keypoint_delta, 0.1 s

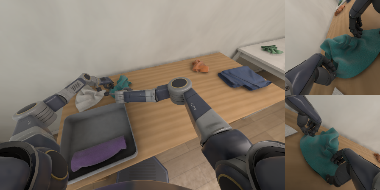R -126 606 454, -4 99 12, 11 -12 99, 45, tips 15 17 124, 21 77 125, 4 77 125, -13 78 122, -28 79 109. L -278 609 558, 3 99 17, -71 14 -69, 0, tips 16 -42 122, 21 -57 125, 4 -57 124, -13 -52 121, -27 -55 109. Base. Head 0 52. Camera 1426, 0 79 62, 100 0 0

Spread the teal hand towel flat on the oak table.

R500503504501498499499502487t501506500i500497500m500498500r500495500l500495500 L500501500500501501500501501t501491497i500509497m500502499r500500500l500500500 B500500500 E501500
